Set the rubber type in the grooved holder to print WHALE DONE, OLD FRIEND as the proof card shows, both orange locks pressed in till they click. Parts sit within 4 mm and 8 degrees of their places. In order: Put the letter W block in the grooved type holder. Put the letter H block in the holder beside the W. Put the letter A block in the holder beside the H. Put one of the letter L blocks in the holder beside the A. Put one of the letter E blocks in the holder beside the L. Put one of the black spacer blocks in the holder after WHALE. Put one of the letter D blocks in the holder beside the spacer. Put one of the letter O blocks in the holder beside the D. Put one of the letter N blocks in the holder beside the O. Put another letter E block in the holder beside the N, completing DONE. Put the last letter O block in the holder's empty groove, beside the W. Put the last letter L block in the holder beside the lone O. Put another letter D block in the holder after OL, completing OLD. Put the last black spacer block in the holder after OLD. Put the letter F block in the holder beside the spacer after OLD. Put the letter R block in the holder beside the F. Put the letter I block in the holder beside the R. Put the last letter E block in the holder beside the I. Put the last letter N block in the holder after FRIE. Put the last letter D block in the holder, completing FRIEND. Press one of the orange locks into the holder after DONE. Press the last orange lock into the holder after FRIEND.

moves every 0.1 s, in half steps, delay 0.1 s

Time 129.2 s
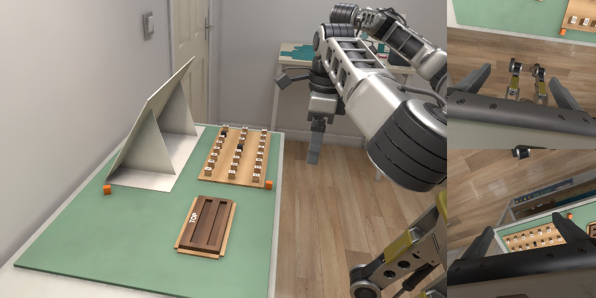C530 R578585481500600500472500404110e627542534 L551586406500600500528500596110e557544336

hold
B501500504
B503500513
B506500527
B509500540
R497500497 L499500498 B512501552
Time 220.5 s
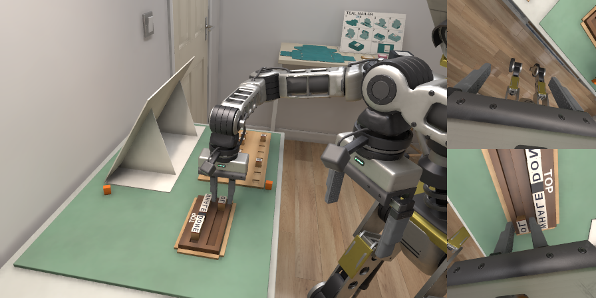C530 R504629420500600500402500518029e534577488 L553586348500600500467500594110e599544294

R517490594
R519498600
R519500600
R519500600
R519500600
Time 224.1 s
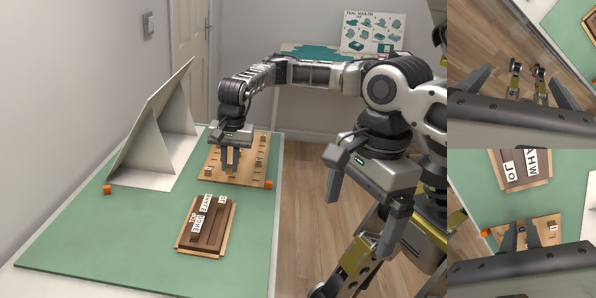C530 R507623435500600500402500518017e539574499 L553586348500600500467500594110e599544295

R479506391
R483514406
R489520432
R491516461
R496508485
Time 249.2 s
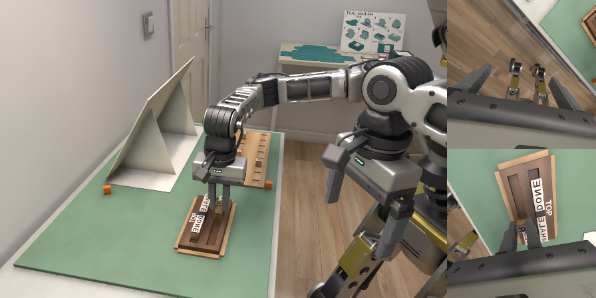C530 R501627403500600500402500518017e529579469 L553586348500600500467500594110e599544295

hold
hold
hold
R500508500
R500518500
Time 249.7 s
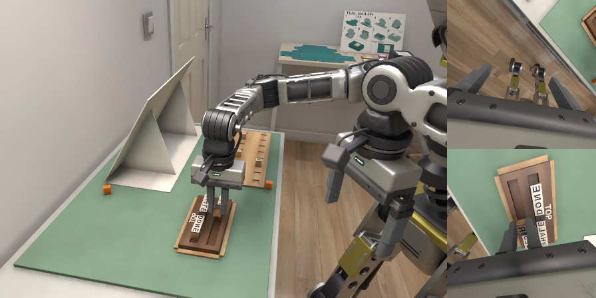C530 R501627403500600500402500518017e529579469 L553586348500600500467500594110e599544295

R500524500
R500522500
R501520502
R501518502
R500516503
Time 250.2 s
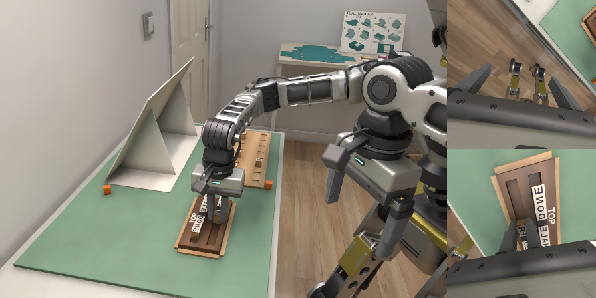C530 R501633403500600500402500518017e529581469 L553586348500600500467500594110e599544295

R500512503
hold
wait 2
R500500500
R500500500500500500512
hold
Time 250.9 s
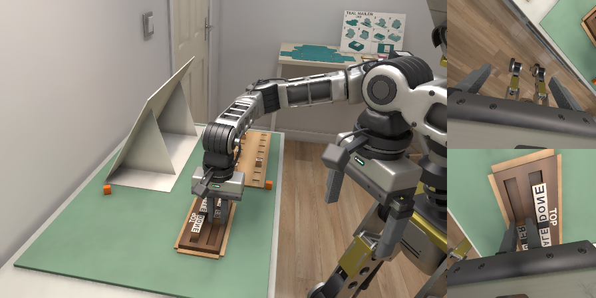C530 R501634403500600500402500518017e530582470 L553586348500600500467500594110e599544295

hold
hold
R500488500
R500468503
R496460527
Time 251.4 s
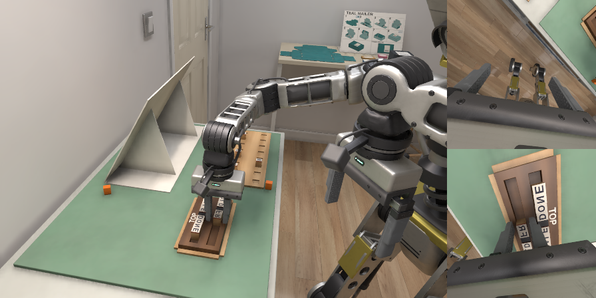C530 R501631403500600500402500518029e529581470 L553586348500600500467500594110e599544295

R490466564
R484480595
R481492608
R482500612
R482500612
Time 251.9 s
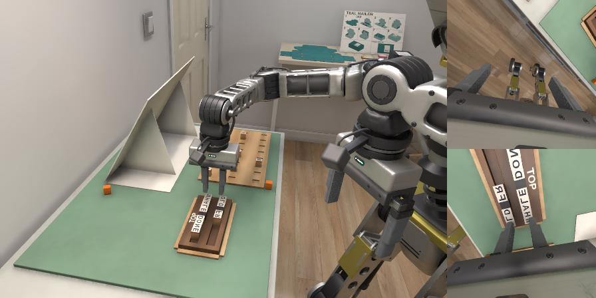C530 R497627427500600500402500518029e534578489 L553586348500600500467500594110e599544295

R482502612
R484506611
R487510595
R490514570
R493514542
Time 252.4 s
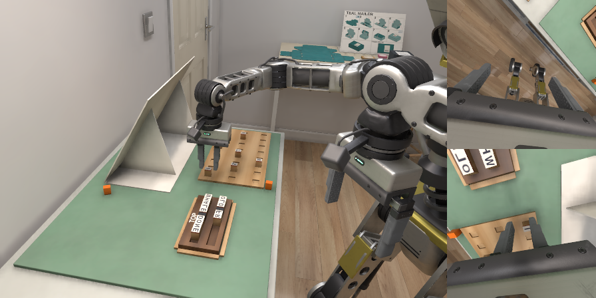C530 R494629453500600500402500518029e543576505 L553586348500600500467500594110e599544294

R495508517
hold
hold
R502516499
R500530500
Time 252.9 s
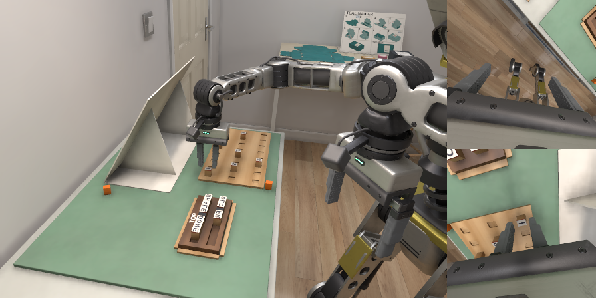C530 R493631455500600500402500518029e544576506 L553586348500600500467500594110e599544295

R500530500
R500518500
R500508500
hold
hold
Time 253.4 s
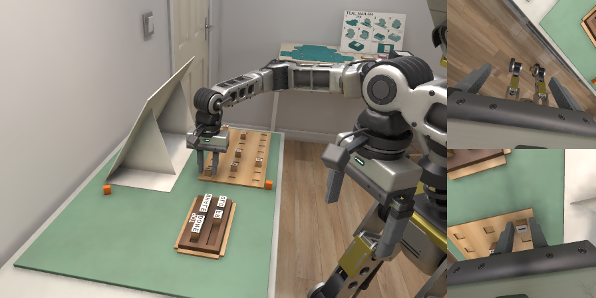C530 R493635455500600500402500518029e544578506 L553586348500600500467500594110e599544295

R500500500500500500471
hold
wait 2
R500498500
R500480500
R502460496
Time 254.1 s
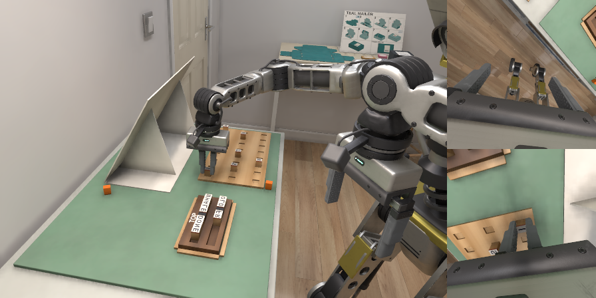C530 R493635455500600500402500518017e544577506 L553586348500600500467500594110e599544295

R504444476
R507442451
R509462421
R513486402
R514500393e462500433
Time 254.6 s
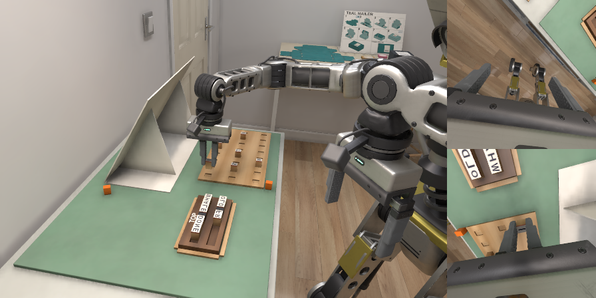C530 R495623443500600500402500518017e538576497 L553586348500600500467500594110e599544295

R514500393e464502426
R513500392e469506423
R516502392
R513506395
R512510403
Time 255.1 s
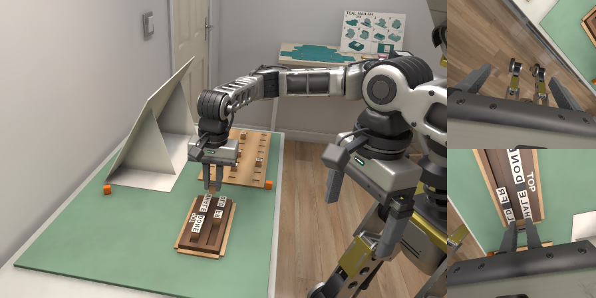C530 R499623414500600500402500518017e530577476 L553586348500600500467500594110e599544295

R511516424
R508518450
R504514476
hold
hold
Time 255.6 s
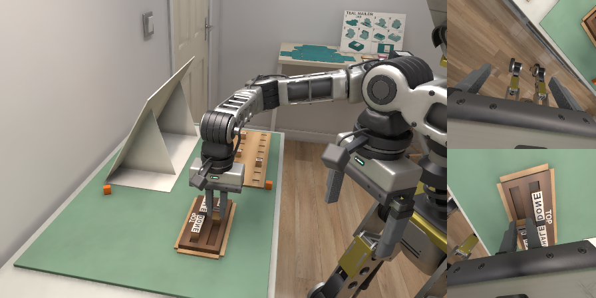C530 R501627399500600500402500518017e528578466 L553586348500600500467500594110e599544295

R500500500
hold
R500508500
R500518500
R500522500
R500522500
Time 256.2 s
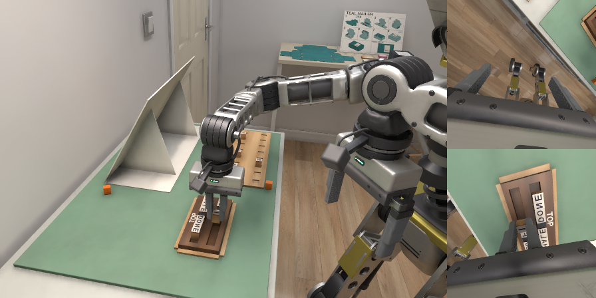C530 R501630399500600500402500518017e529580466 L553586348500600500467500594110e599544295

R500520500
R500518500
R500514503
R501512504
hold
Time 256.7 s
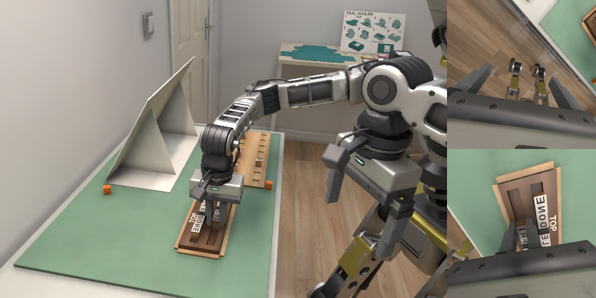C530 R501634400500600500402500518017e529582466 L553586348500600500467500594110e599544295

hold
hold
R500500500500500500512
hold
hold
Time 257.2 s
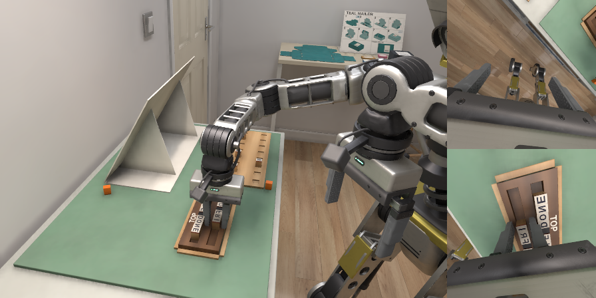C530 R501634400500600500402500518029e529582466 L553586348500600500467500594110e599544295

hold
R500490500
R500472503
R503462520
R510464554
R514476584
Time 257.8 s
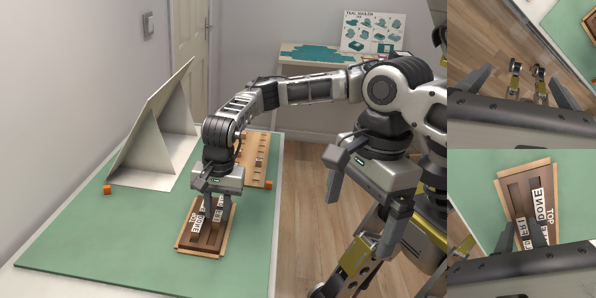C530 R502628405500600500402500518029e529579472 L553586348500600500467500594110e599544294

R518490599
R519500603
R519500603
R517500604
R518500606
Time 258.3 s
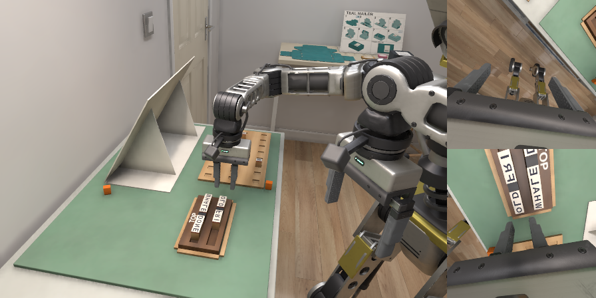C530 R506627432500600500402500518029e538577497 L553586348500600500467500594110e599544294

R518500606
R520500605
R519500603
R519500603
R517500604
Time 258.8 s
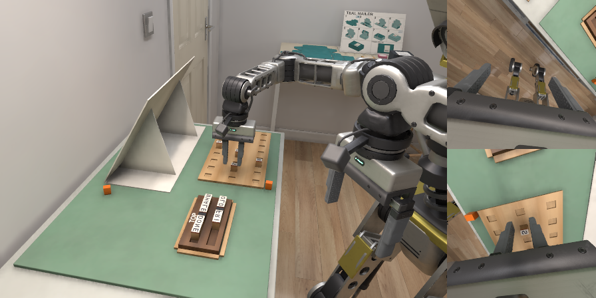C530 R512627460500600500402500518029e555572518 L553586348500600500467500594110e599544294

R518500606
R520500605
R520500605
R518500606
R518500606
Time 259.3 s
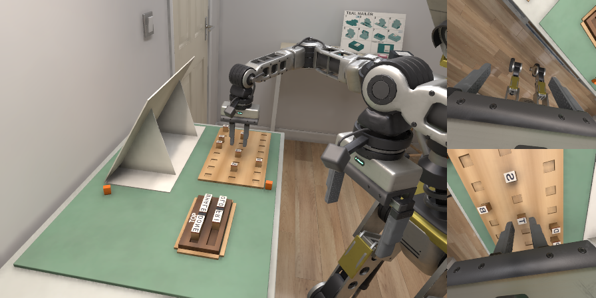C530 R517627488500600500402500518029e575563530 L553586348500600500467500594110e599544294

R519502603
R518506599
R515510586e540488509
R512516562
R504512537
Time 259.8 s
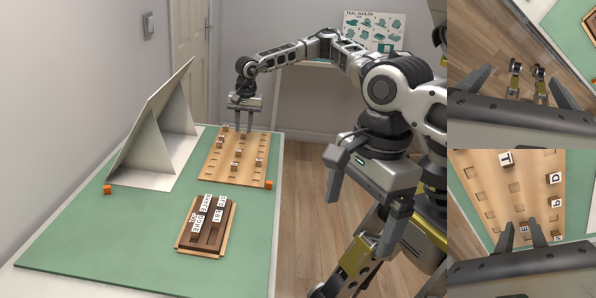C530 R521629512500600500402500518029e588558533 L553586348500600500467500594110e599544294

R504506517
hold
hold
hold
R499516498
R499530498
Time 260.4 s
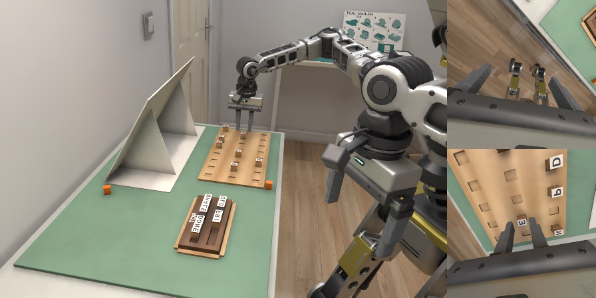C530 R521630514500600500402500518029e589557533 L553586348500600500467500594110e599544295

R500530500
R500520500
hold
R500502500
hold
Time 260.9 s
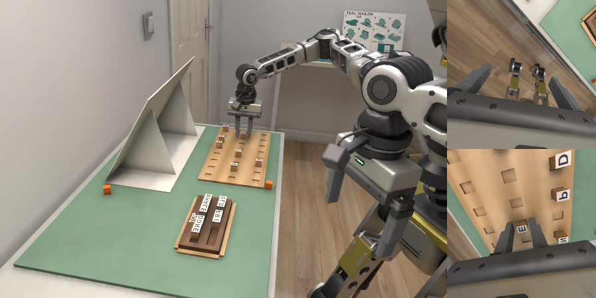C530 R521635514500600500402500518029e587558533 L553586348500600500467500594110e599544295

R500500500500500500471
hold
hold
hold
R500488500
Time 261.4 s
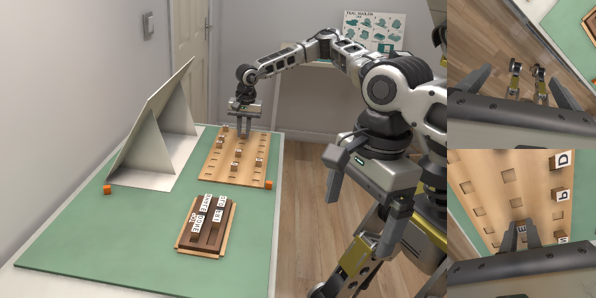C530 R521635514500600500402500518017e587558533 L553586348500600500467500594110e599544295

R500468500
R497450484
R493442459
R488454430
R483478406
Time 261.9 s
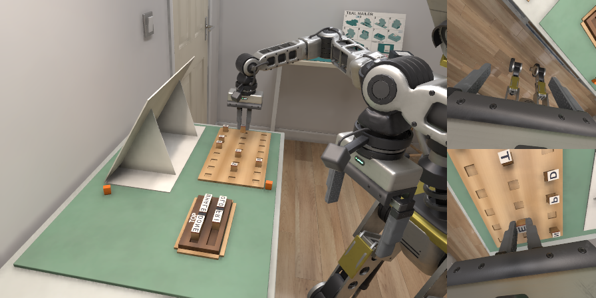C530 R520624506500600500402500518017e586558532 L553586348500600500467500594110e599544295

R480496393
R479500388
R479500388
R479500388
R481500390
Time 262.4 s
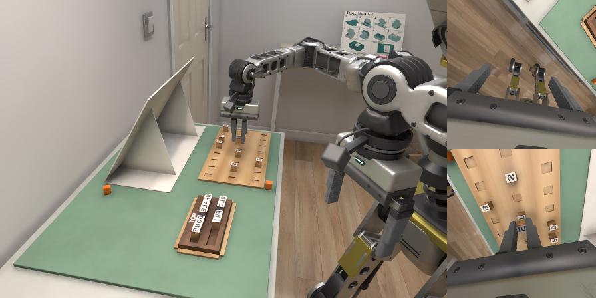C530 R514623476500600500402500518017e567567526 L553586348500600500467500594110e599544295

R481500390e418528446
R479500388e420524439
R479500388e424526431
R481502390
R481502390
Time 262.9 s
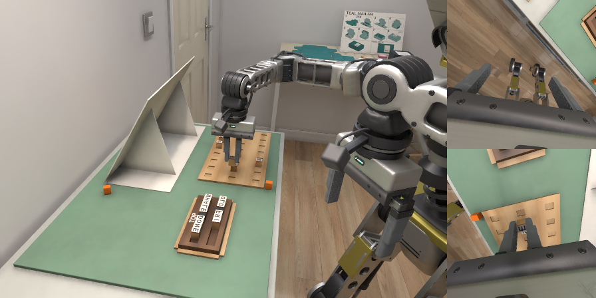C530 R509623447500600500402500518017e546575508 L553585348500600500467500594110e599544295

R479500388
R482500389
R481500390
R481500390
R481502390
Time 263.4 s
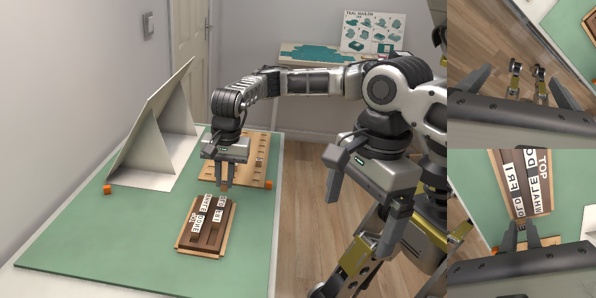C530 R504623417501600500402501518017e532578483 L553586348500600500467500594110e599544295

R480506393
R483514409
R487520433
R493518462
R496508485
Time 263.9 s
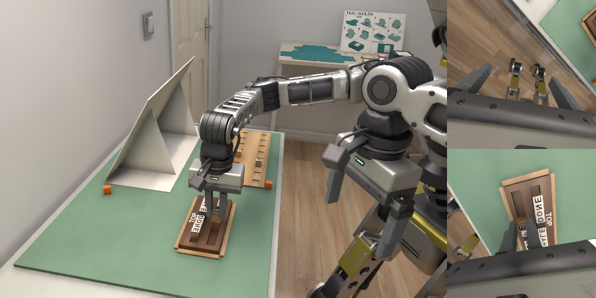C530 R500627396500600500402500518017e528579462 L553586348500600500467500594110e599544295

hold
hold
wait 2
R501510502
R501518504
R500522503
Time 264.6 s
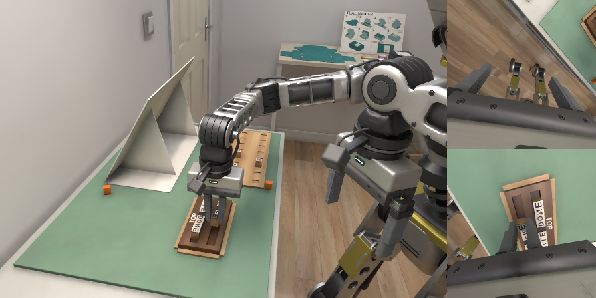C530 R500628396500600500402500518017e529580462 L553586348500600500467500594110e599544294

R500522500
R500520500
R501518502
R500516503
R501512504
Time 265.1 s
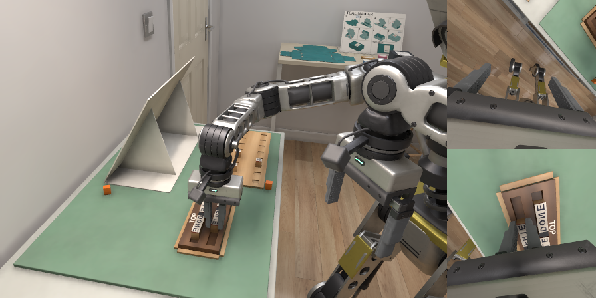C530 R500633396500600500402500518017e529582463 L553586348500600500467500594110e599544294

R501510504
hold
hold
R500494503
R498480501
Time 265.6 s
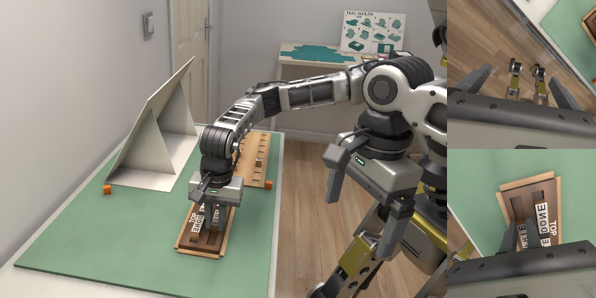C530 R500633397500600500402500518017e529582463 L553586348500600500467500594110e599544294

R499466498
R500464497
R500476497
hold
hold
